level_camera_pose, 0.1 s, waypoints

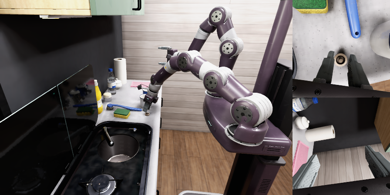R 104 254 1197, -72 8 69, -5 -100 6, 94. L 8 557 986, -27 95 14, 47 0 89, 30. Camera 1504, 0 43 90, 100 -1 0
R526564549428508569495400506094 L502639496473595514547500589030

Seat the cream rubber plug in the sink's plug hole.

R526564550427508568494400506094 L502639497473595514547500588018
